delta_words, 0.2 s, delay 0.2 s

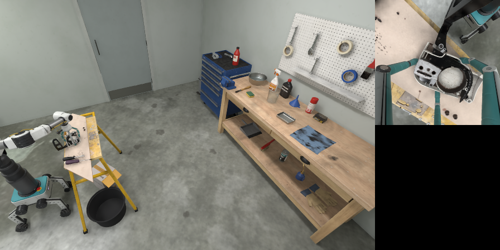R -1076 1283 1247, 0 100 0, -60 0 80, 116, tips 0 -63 199, 60 36 199, -52 30 199. Base. Camera 1309, 0 66 75, 100 0 0

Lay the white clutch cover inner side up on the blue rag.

R left 1 up 24 away 1 tipaway 0 close 15t500537497i453469494m546477491
